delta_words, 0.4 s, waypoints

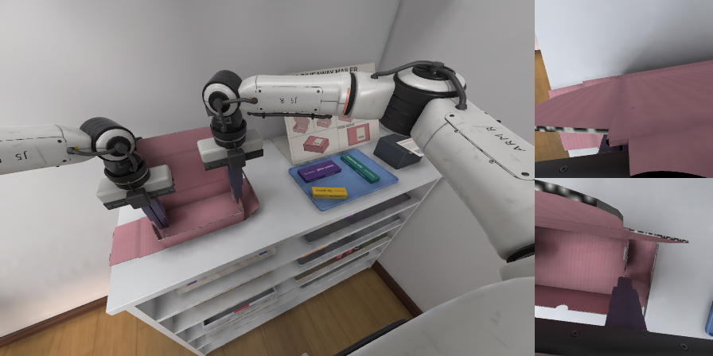R -80 378 366, -3 100 6, 91 0 41, 0. L -273 432 307, -2 100 6, 92 0 39, 1. Base. Head -22 42. Camera 447, 0 67 74, 100 0 0

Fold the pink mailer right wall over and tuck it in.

R left 5 down 13 away 11 L right 1 down 9 tipnear 1 tipright 1 close 1 B500500500
